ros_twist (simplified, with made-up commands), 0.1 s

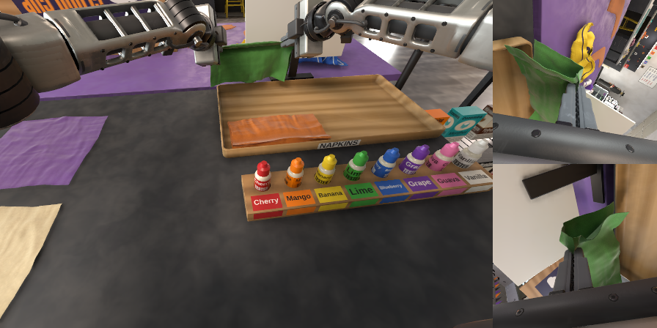R 728 -204 164, 82 26 -51, -53 1 -85, 2. L 736 -19 156, 83 -28 -49, 51 -1 86, 2. Base. Head -8 48. Camera 118 -11 366, 66 -9 -74, -14 -99 0

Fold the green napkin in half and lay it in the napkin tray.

right_twist: {linear: {x: 0.072, y: 0.071, z: -0.004}, angular: {x: 0.00, y: -0.33, z: -0.04}}
right_gripper: {position: 0.000}
left_twist: {linear: {x: 0.084, y: 0.064, z: -0.007}, angular: {x: -0.01, y: -0.28, z: 0.02}}
left_gripper: {position: 0.000}
cmd_vel: {linear: {x: 0.000, y: 0.000}, angular: {z: 0.00}}
head: {pan: 0.00, tilt: 0.00}
